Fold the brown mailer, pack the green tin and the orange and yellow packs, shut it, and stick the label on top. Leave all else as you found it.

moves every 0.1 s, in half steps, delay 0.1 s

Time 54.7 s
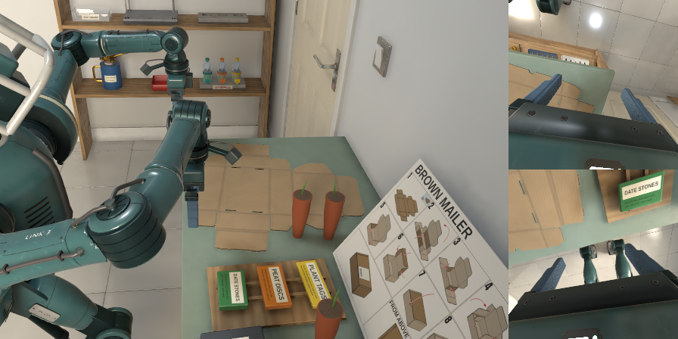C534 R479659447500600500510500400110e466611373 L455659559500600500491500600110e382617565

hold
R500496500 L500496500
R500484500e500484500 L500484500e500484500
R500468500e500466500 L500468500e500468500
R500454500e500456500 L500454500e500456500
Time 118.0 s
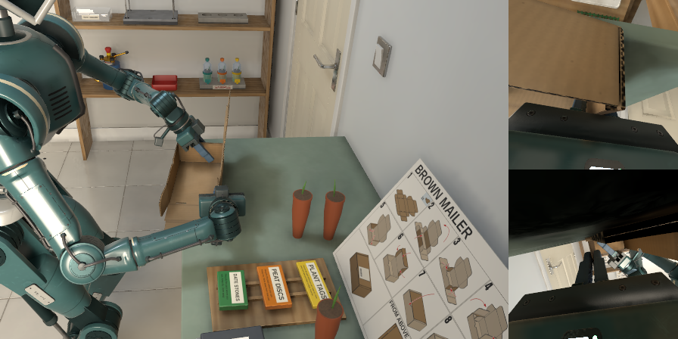C534 R490684499487529595401500487006e426675422 L482689546561579504496498600023e408661606

L514508507512502499500
L516508509511502498500
L514510510511502498500
L511512509509502499500
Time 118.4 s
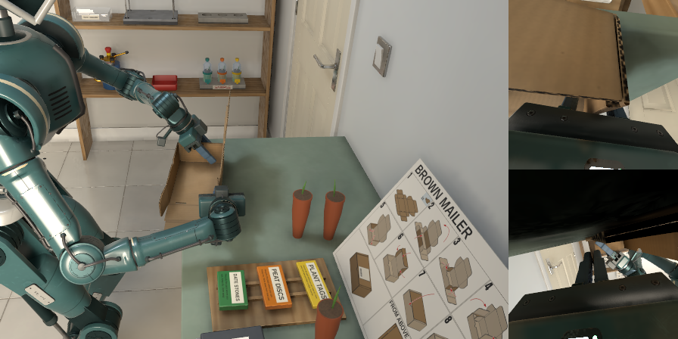C534 R490684499487529595401500487006e426675422 L484688547561579509498490599040e410660605

L510516508506502498500
L509518506
L508522504
hold
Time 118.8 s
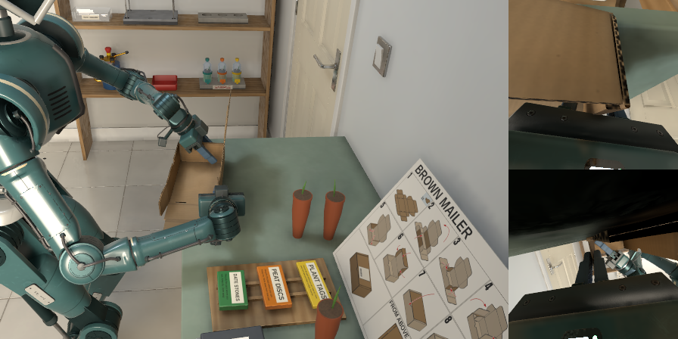C534 R490684499488529595401500487006e426675422 L484689548561579511499487599040e411659604

hold
hold
R498502501500494500540 L507514500493500497460
R498502501500494500540 L505506497486500497500
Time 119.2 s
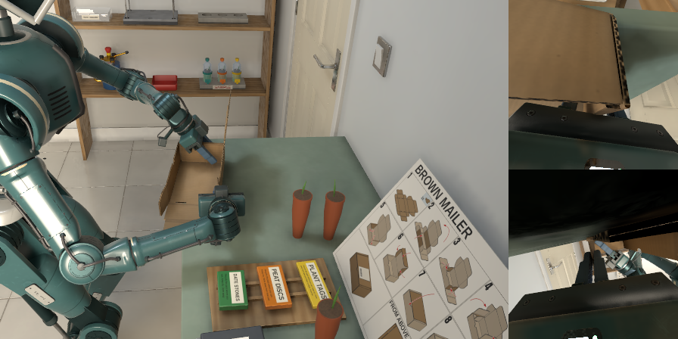C534 R490684499488529595401500487006e426675422 L484689548560579511499487599040e411659604

R498502501498496501540 L504498495483498497500
R500500500498498501536 L503492493483500497500e487496513
R493500497500504500500 L500494493489500498500e492494510
R487500494500508500500 L499496496494500499500
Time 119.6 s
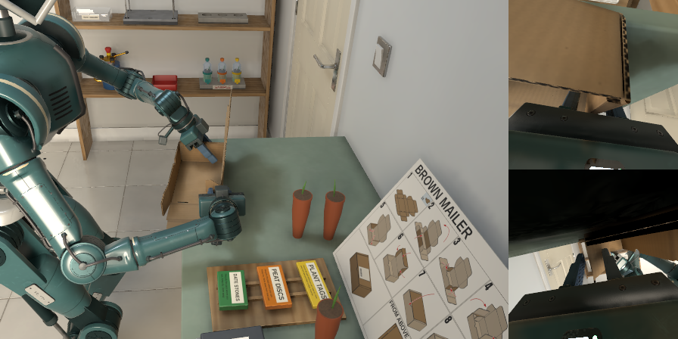C534 R489685499486530595401500486037e426675422 L485688547561579502498499600034e409660606

R484502494500512500500
R484502494500512500500
R484502494500512500500
R486500490502512499500
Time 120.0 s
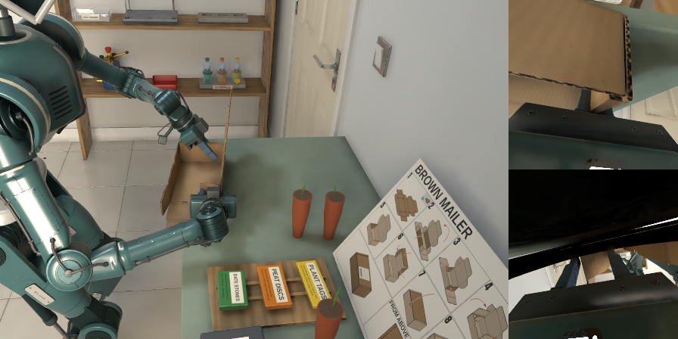C534 R486685498494530595400500494051e420677419 L485688546561579501498500600010e409659607

R491500475 L500502500
R496500457
R499502448
R495502446496500501500
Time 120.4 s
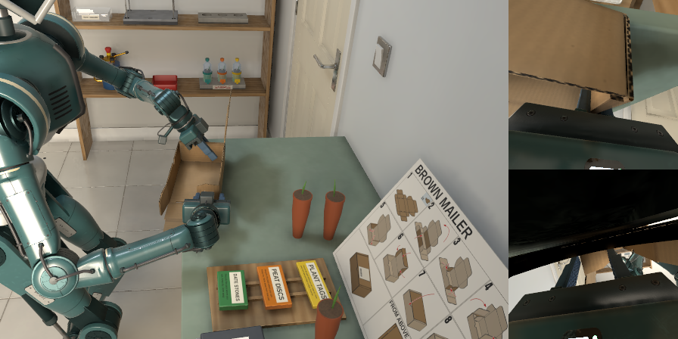C534 R484685491499529596400501498051e415678414 L485688546561579501499500600009e409659607

R466498438472500502500 L500504500
R433496432448500501500
R412494436447500499500 L500506500
R401496448458500502500 L500508500
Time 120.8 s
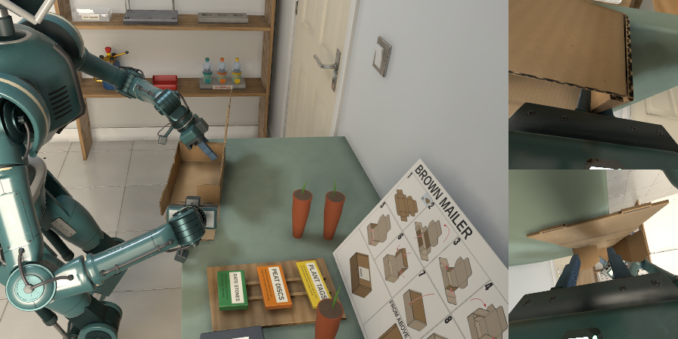C534 R475684477499552585400500499051e410673402 L485688546561579501498500600009e409659607

R389502470477498501500
R385504493491498501500
R390504508
R405506523
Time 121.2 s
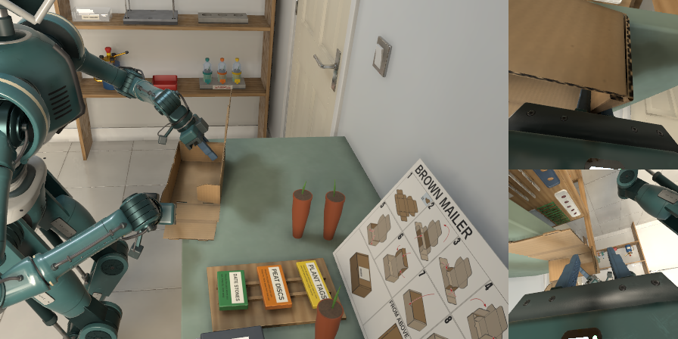C534 R452685472499565576400500499051e395664387 L485688546561579501498500600009e409659607

R441510549
R482512567
R520508549
R543504517
